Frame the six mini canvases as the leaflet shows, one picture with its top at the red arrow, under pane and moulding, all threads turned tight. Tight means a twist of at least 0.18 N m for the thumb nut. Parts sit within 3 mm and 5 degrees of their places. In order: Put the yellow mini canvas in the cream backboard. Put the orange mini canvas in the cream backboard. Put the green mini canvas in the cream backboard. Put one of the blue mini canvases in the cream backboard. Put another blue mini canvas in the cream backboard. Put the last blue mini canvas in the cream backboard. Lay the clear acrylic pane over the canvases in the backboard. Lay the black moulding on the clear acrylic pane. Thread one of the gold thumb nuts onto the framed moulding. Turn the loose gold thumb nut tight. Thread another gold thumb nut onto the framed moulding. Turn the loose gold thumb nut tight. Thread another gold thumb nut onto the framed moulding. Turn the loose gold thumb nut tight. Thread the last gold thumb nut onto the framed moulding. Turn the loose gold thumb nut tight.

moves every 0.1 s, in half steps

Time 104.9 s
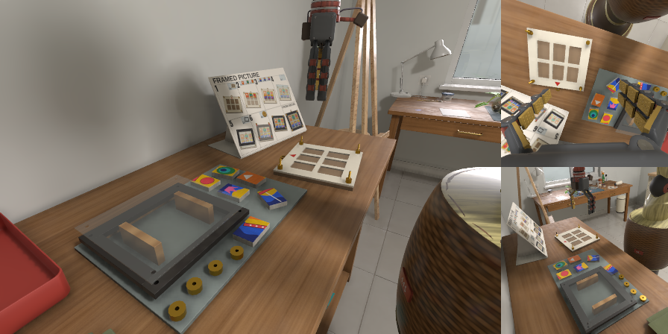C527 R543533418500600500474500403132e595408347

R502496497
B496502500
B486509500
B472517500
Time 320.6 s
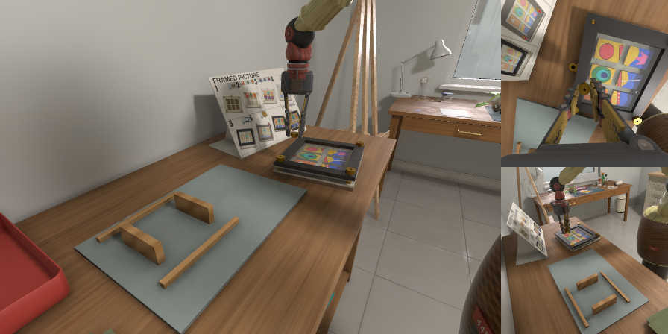C527 R537566452500600499599500483023e587448374

R556498617502464501500
R550512604502468501500
R540526583503474499500
R525538548503484499500
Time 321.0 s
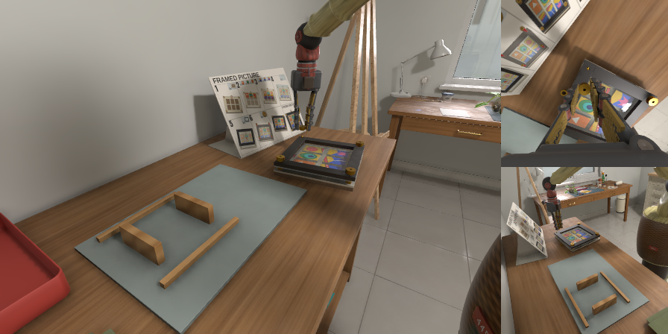C527 R547569474500600499600500505023e591460387

R511538519
R501524498
R499506494502500501500
hold
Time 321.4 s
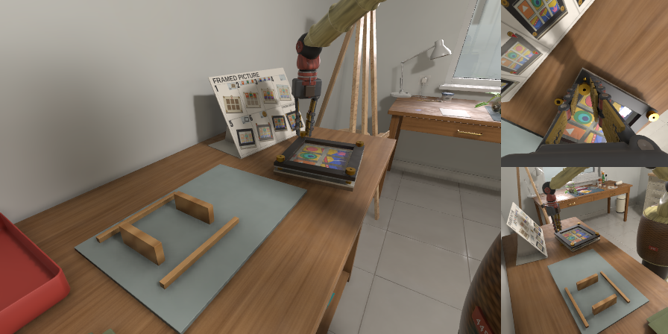C527 R548574476500600500600500508023e591464390

hold
hold
hold
R502494494
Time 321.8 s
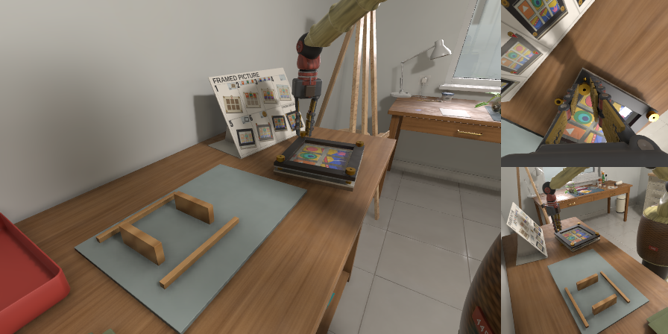C527 R548575477500600500600500508023e591464390

R500494493
R500494493
hold
hold
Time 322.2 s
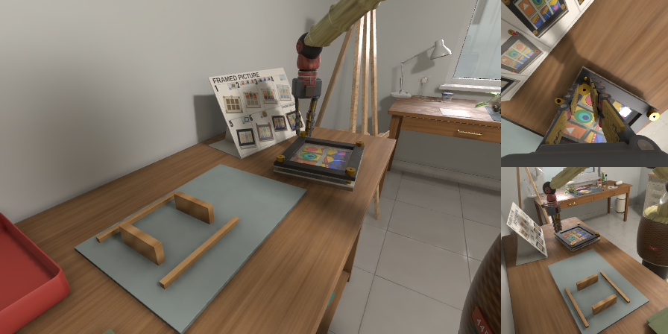C527 R548574476500600500600500508023e591464389

R503496507
R503498517500498500500
R504500519
R503502514502500501500
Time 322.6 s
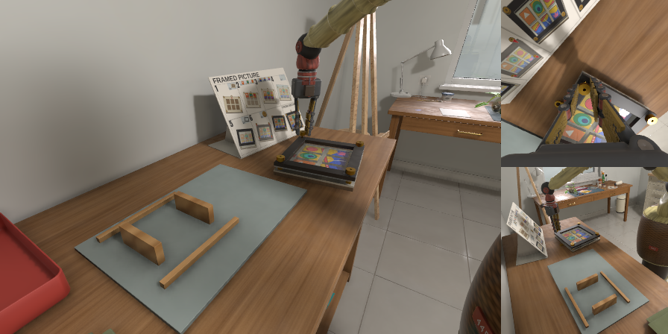C527 R548575479500600499600500509023e591467391

R503502507502506501500
R503500499503512499500
R502502497501522498500
R501504496500530500500
